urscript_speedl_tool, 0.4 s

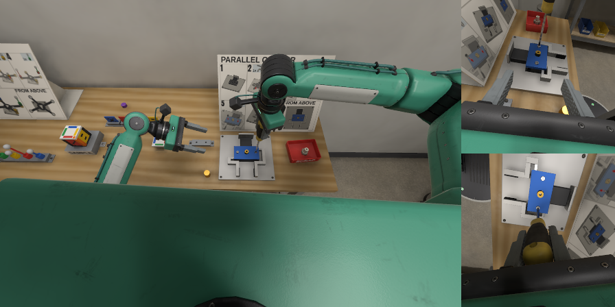R 100 483 326, 0 100 1, -33 -1 95, 33. L -99 547 330, 90 44 -1, -1 1 -100, 74. Base. Head 4 63. Camera 677, 0 89 45, 100 0 0

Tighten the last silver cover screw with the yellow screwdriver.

speedl(in_tool([-0.001, 0.001, -0.020, 0.01, 0.02, -0.98]), a=5) # right
rq_move(254) # right
speedl(in_tool([0.000, 0.000, 0.000, 0.00, 0.00, 0.00]), a=5) # left
rq_move(83) # left
set_base([0.000, 0.000, 0.000])
set_head([0.00, 0.00])
